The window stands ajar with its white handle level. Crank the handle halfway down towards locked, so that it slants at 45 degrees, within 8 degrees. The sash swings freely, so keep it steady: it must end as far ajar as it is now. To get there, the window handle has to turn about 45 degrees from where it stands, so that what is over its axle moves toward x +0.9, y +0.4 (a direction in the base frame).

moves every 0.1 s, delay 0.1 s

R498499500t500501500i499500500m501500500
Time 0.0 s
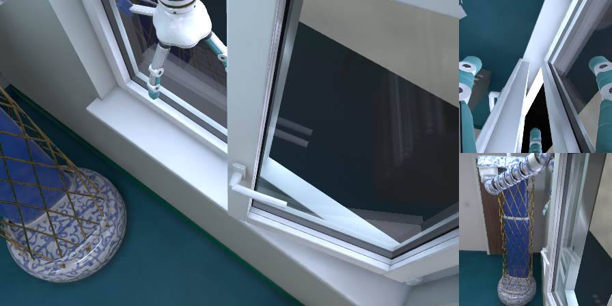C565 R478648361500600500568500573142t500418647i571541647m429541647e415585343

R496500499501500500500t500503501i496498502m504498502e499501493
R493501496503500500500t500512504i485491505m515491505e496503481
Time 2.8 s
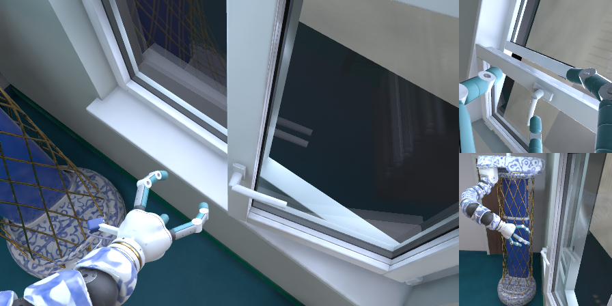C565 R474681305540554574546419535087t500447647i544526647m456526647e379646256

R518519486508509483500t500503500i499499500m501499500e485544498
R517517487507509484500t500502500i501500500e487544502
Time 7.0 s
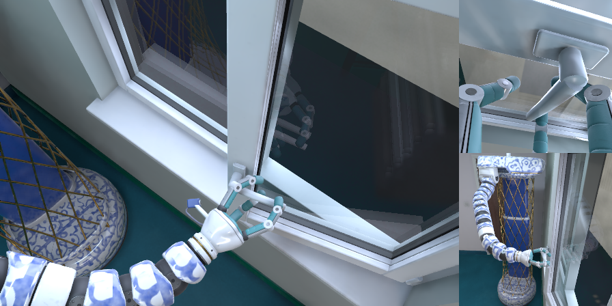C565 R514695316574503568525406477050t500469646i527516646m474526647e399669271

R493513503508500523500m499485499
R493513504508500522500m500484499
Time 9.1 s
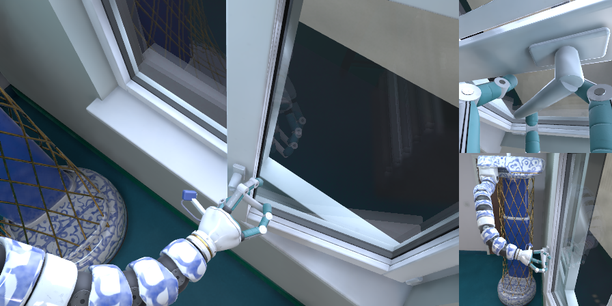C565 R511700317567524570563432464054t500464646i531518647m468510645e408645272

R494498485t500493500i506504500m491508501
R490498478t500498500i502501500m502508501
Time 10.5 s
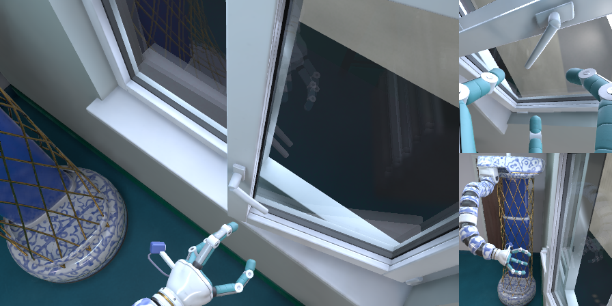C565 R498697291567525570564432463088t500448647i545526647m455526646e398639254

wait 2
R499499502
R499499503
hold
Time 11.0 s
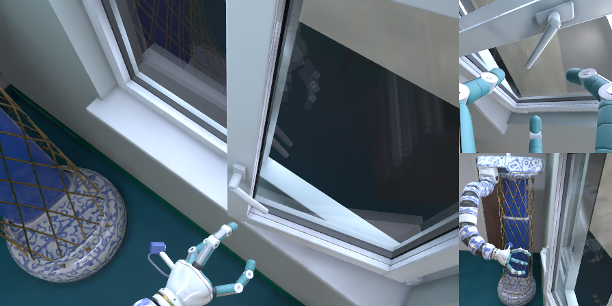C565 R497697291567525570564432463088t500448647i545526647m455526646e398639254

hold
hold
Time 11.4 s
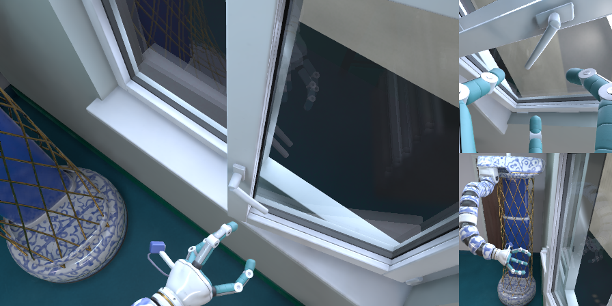C565 R497697291567525570564432463088t500448647i545526647m455526646e398639254

hold
hold
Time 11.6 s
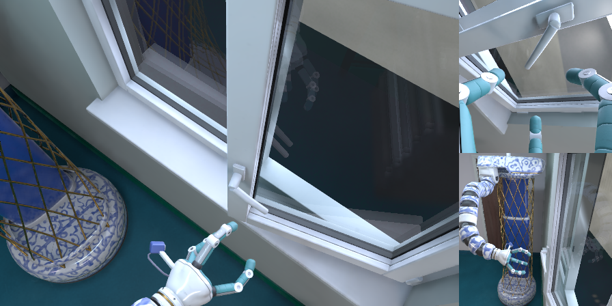C565 R497697291567525570564432463088t500448647i545526647m455526646e398639254

hold
hold
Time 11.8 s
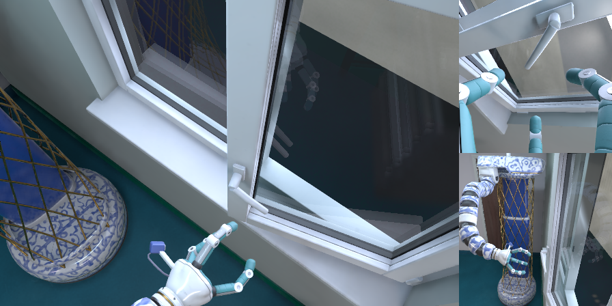C565 R497697291567525570564432463088t500448647i545526647m455526646e398639254

done
